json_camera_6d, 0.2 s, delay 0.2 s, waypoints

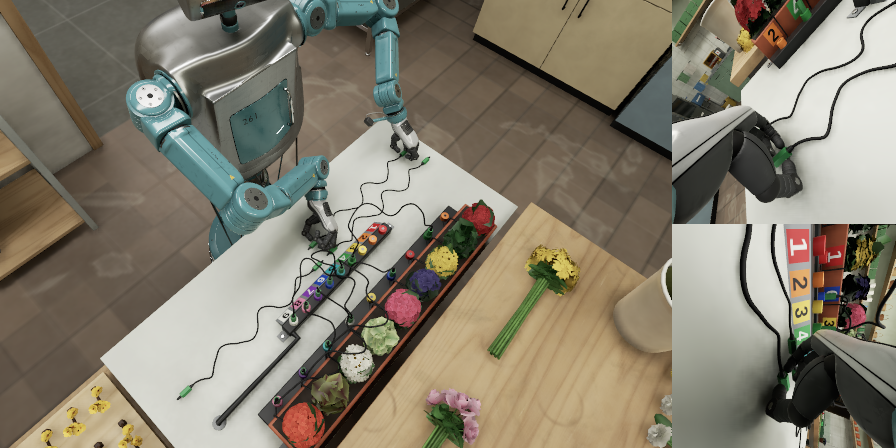R -65 62 1223, -47 80 37, 77 58 -29, 11, tips 17 28 106, 17 66 108, 6 43 74. L 220 -228 1410, -2 46 89, -77 -58 28, 11, tips 17 -28 107, 17 -65 107, 6 -44 74. Base. Camera 1945, 5 -50 -87
{"right": {"position": [-0.065, 0.062, 1.223], "rotation": [0.442, -0.147, 0.885, 0.766, 0.575, -0.287], "gripper": 0.011, "thumb": [0.017, 0.028, 0.106], "index": [0.017, 0.066, 0.108], "middle": [0.006, 0.043, 0.074]}, "left": {"position": [0.220, -0.228, 1.410], "rotation": [-0.643, 0.673, -0.365, -0.765, -0.578, 0.282], "gripper": 0.011, "thumb": [0.017, -0.028, 0.107], "index": [0.017, -0.065, 0.107], "middle": [0.006, -0.044, 0.074]}, "base": [0.000, 0.000, 0.000]}

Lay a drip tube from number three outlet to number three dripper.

{"right": {"position": [-0.066, 0.063, 1.224], "rotation": [0.453, -0.152, 0.879, 0.762, 0.578, -0.292], "gripper": 0.003, "thumb": [0.018, 0.033, 0.106], "index": [0.019, 0.059, 0.108], "middle": [0.006, 0.043, 0.073]}, "left": {"position": [0.220, -0.228, 1.410], "rotation": [-0.642, 0.674, -0.366, -0.767, -0.577, 0.282], "gripper": 0.003, "thumb": [0.017, -0.033, 0.107], "index": [0.018, -0.057, 0.108], "middle": [0.006, -0.044, 0.073]}, "base": [0.000, 0.000, 0.000]}
